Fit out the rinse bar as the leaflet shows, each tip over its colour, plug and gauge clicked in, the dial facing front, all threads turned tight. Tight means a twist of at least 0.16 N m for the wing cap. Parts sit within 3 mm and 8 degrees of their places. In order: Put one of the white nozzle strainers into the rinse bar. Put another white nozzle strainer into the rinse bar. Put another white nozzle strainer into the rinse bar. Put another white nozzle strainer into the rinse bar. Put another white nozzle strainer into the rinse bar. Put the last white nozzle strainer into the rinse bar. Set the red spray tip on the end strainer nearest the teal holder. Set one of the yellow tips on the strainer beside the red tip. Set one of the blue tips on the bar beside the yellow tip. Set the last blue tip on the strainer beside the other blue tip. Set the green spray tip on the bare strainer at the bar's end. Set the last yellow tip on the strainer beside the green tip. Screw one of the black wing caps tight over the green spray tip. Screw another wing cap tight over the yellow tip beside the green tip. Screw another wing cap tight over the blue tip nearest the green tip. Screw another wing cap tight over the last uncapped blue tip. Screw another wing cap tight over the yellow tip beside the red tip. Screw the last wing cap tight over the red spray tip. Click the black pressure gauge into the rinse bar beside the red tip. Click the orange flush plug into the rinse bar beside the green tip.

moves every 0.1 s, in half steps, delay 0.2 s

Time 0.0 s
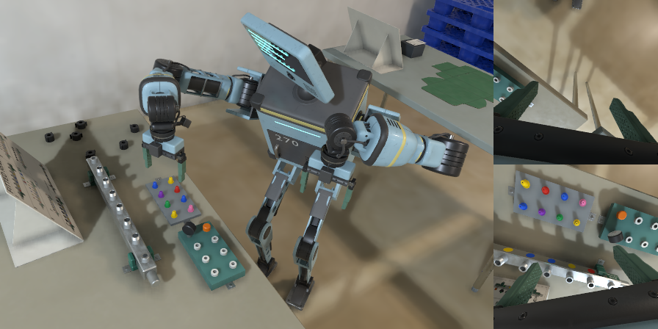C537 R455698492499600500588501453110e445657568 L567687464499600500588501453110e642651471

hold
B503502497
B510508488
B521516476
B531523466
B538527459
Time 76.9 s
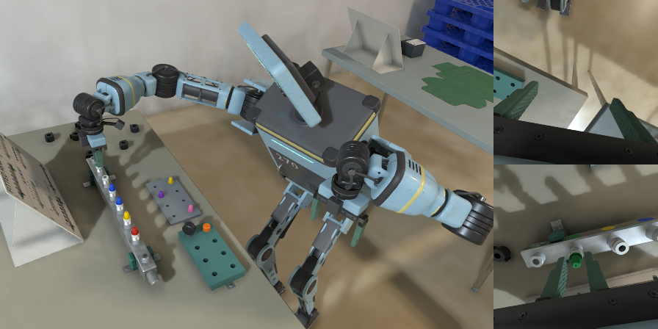C537 R392721529499600500552501415027e439672591 L569687433500600500573500432110e640659420

R547476502
R547490502
R534498501e505494520
R516502500
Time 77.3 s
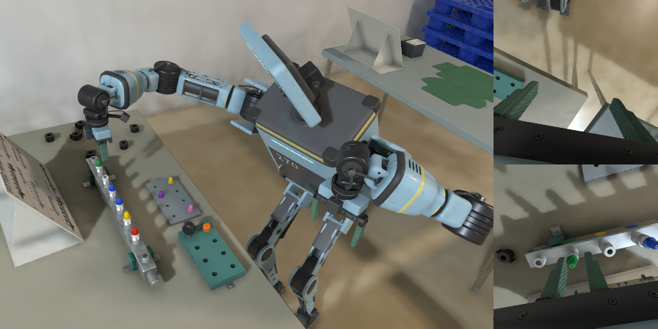C537 R398714529500600499552499415027e440670594 L569687433500600500573500432110e640659420

R504502499
hold
hold
B500499499
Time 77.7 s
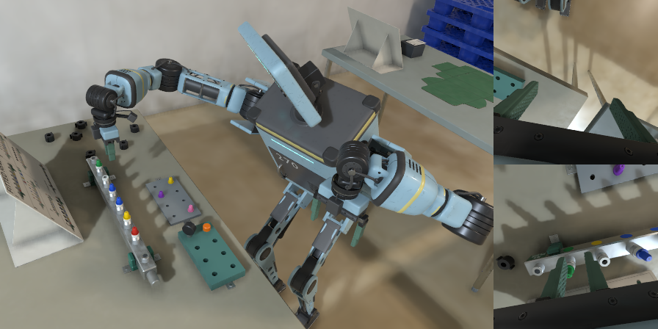C537 R402714530500600499552500415027e441669597 L569687433500600500573500432110e640659420

B501496498
B503491495
B506486492
B507481488
B509477486
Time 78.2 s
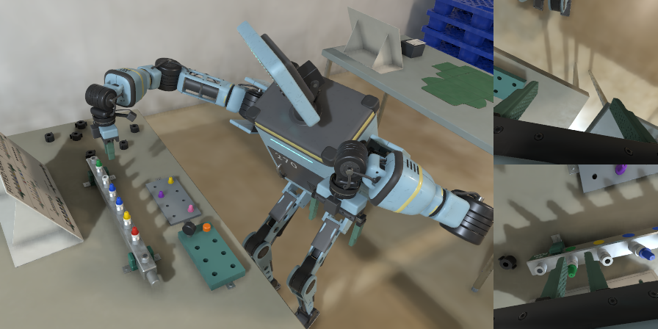C537 R401714531500600499552500414027e439669599 L567687434500600500573500432110e638659421

B510473484
B511470482
B512468480
B513466479
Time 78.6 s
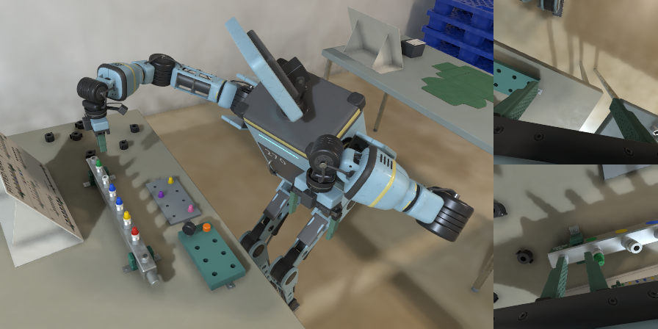C537 R391714543500600499548499412027e432669608 L553687438500600500570500429110e623659422

B513463478
B513462477
B514462477
B514463477
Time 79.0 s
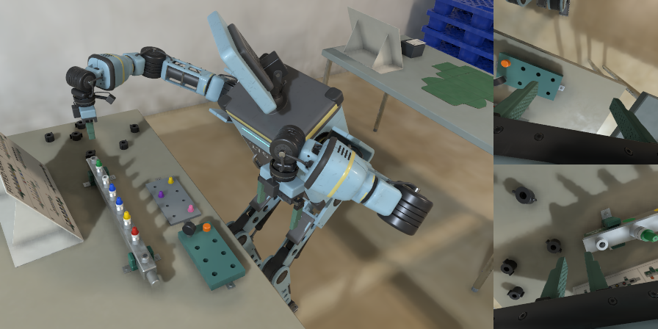C537 R378714558500600499543499410027e421669624 L534687445500600500566500425110e600659426

B513464478
B513465479
B512466480
B511469481
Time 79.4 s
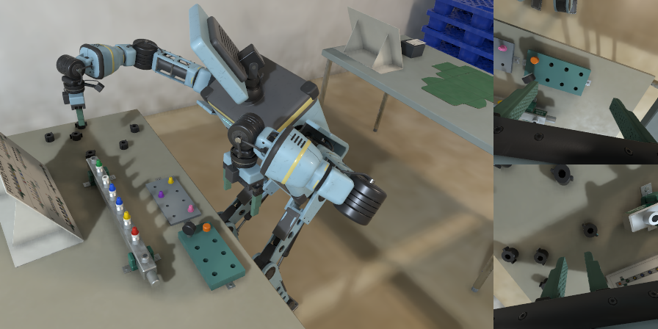C537 R361715582500600499536499407027e411669642 L508687457500600500560500420110e575659432

B510473483
B509476485
B508480488
B506484491
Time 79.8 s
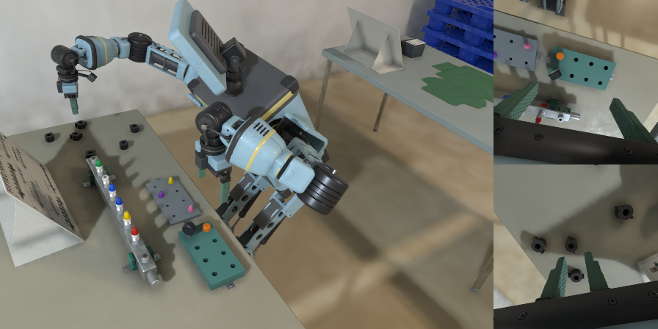C537 R350715601500600499531499405027e403669657 L489687468500600500555500417110e555659438

B504489493
B502494496
hold
hold
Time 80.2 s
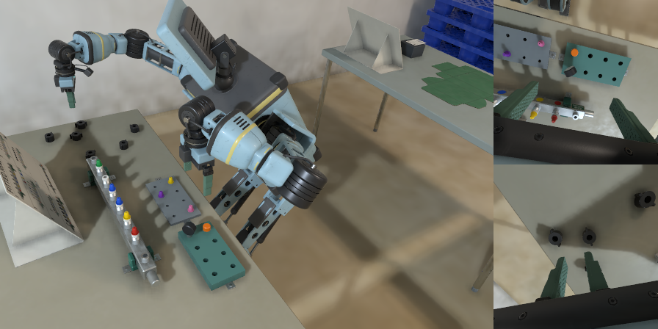C537 R344715610500600499528499404027e399669665 L479687473500600500553500415110e545659442

hold
hold
hold
R519494487500498500500
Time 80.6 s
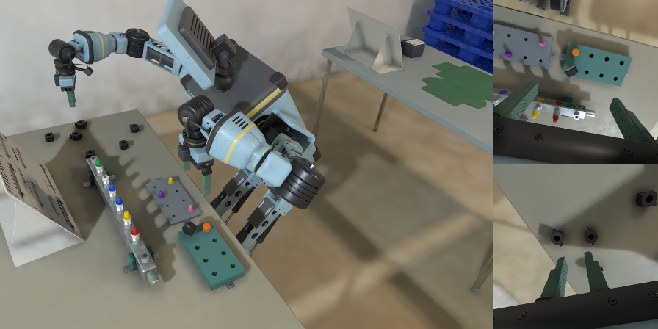C537 R344714611500600499528499404027e399669666 L479687473500600500553500415110e544659442

R542488470502496500500
R568490453502494500500
R589500440500492500500
R598510433500492500500e502494502
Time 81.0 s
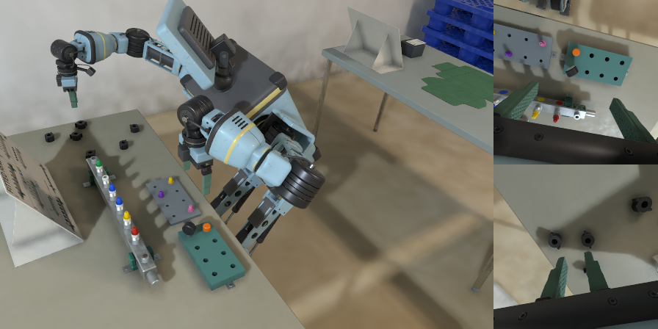C537 R348713608500600500529500404027e399669666 L479687474500600500553500415110e544659442

R600514430500494498500e496490488
R600516430500494498500e491492479
R600518430500492498500e488492473
R600518430500492500500e485488462
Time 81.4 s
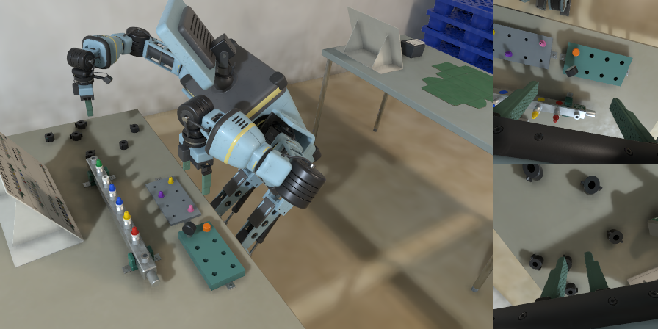C537 R368715595500600500534500406027e399668666 L479687474500600500553500415110e544659442

R600520432500492500500e484486452
R600522432500492498500e482486444
R598522433500492498500e481488434
R596522431498494498500e484486421
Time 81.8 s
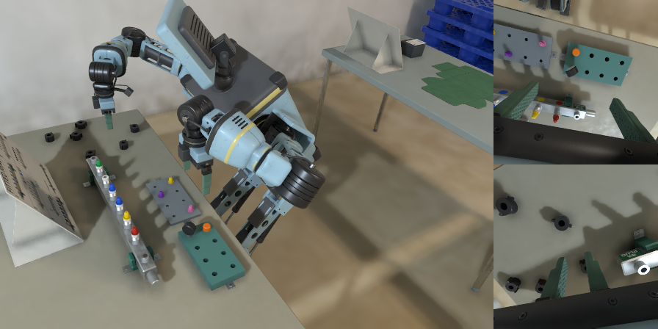C537 R390719580499600500539501408027e396665657 L479687474500600500553500415110e544659442

R598524431498494500500
R598526433500492500500
R596524433500492498500
R598528433500492498500e502492391
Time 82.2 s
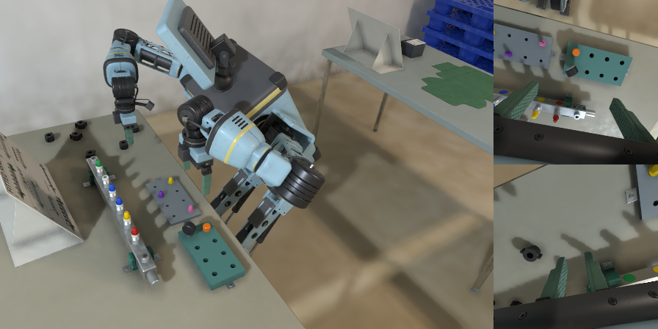C537 R412724566499600500544500410027e392662640 L479687474500600500553500415110e544659442

R598528433498492500500e511492386
R594530433498494500500e519500385
R590532436500494498500e526506388
R572532450500494498500e524514410
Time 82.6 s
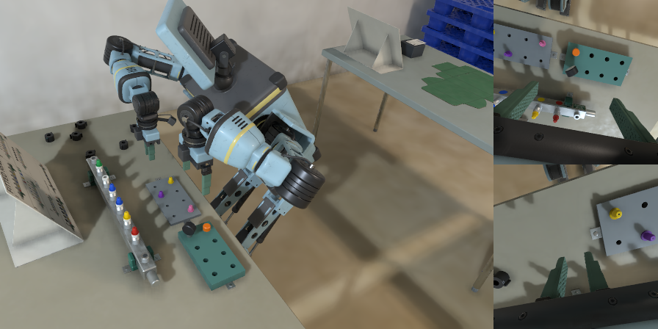C537 R430729553500600501549501413027e393661616 L479687474500600500553500415110e544659442

R552530465498494500500e518518437
R526518482e510510468
R507506493
hold
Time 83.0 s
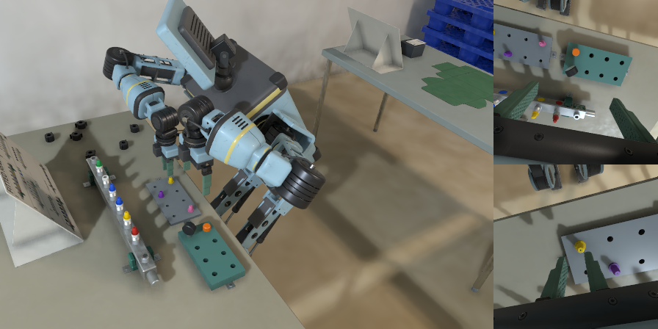C537 R449737540500600500553500415027e398663596 L479687474500600500553500415110e544659442

hold
R500514502
R502528502
R502532502
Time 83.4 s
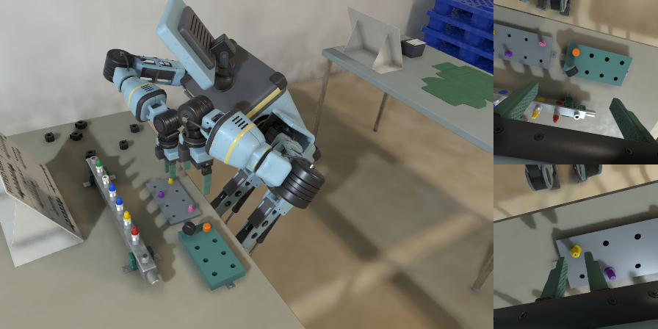C537 R450738539500600500553500415027e399663595 L479687474500600500553500415110e544659442

R500528500
R500518500
hold
R500502500
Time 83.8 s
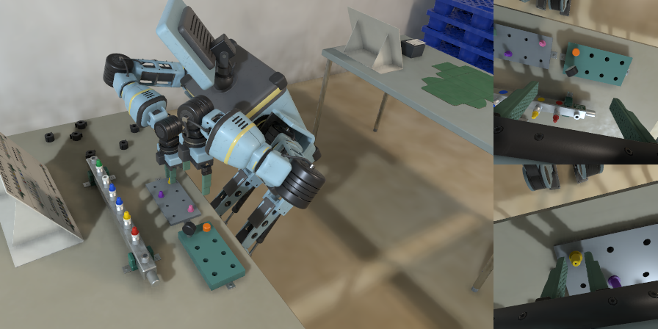C537 R450744540500600500554500416027e398667594 L479687474500600500553500415110e544659442

R500500500500500500482
hold
hold
hold
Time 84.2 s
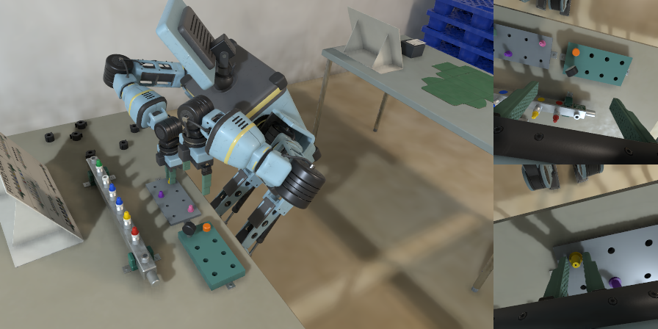C537 R450745540500600500554500416022e398668593 L479687474500600500553500415110e544659442

R500498500
R498480500
R494460497
R472448488
R450442476e497472525
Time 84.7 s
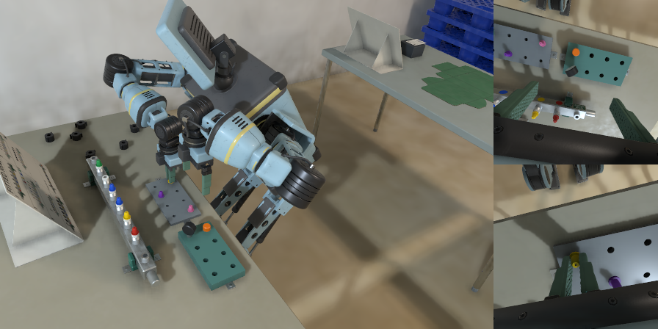C537 R450743540500600500554500416012e398667594 L479687474500600500553500415110e544659442

R431440465e497474525
R420444460
R416448457500502500500
R412450457
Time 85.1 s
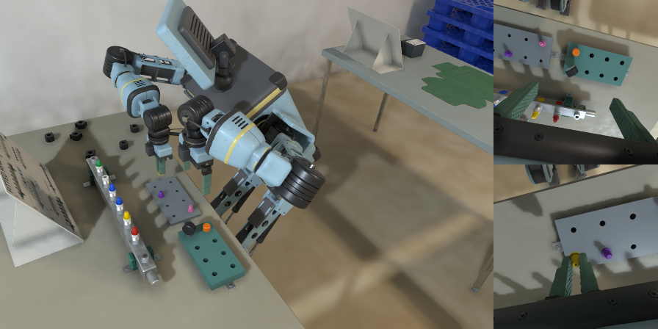C537 R443732536500600500554500416012e398661598 L479687474500600500553500415110e544659442

R411454455
R411458455e508492487
R411462455e511492478
R414468457e512498472
